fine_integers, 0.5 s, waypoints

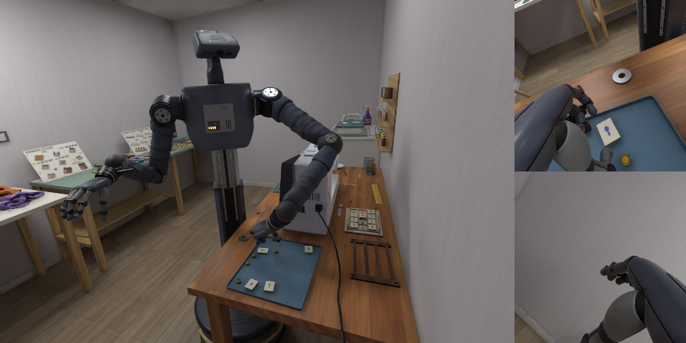R 449 -410 321, 52 -11 -85, 83 -17 53, 96, tips 15 -12 123, 21 106 124, 4 106 125, -13 107 122, -28 104 102. L 310 139 67, -28 14 -95, 44 90 0, 32, tips 16 -14 109, 16 -79 109, 6 -43 74, -10 -41 66, -21 -39 60. Base. Camera 1184 30 644, -95 10 -30, 13 99 -7
44869,-40983,32146,20706,16806,4755,9600,1500,-1211,12304,2110,10573,12421,396,10640,12529,-1254,10680,12159,-2816,10443,10218,30993,13933,6732,-6430,-27540,-1007,3206,1587,-1409,10868,1573,-7924,10927,643,-4306,7386,-963,-4057,6567,-2137,-3895,5966,0,0,0

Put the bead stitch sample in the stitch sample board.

44866,-40967,32152,20704,16803,4758,9600,1492,-1200,12307,2112,10562,12425,393,10631,12533,-1256,10666,12164,-2816,10434,10224,29555,12294,2937,-5166,-27843,-721,3244,1580,-1407,10860,1574,-7921,10932,644,-4348,7351,-964,-4062,6516,-2110,-3901,5919,-1,5,-1
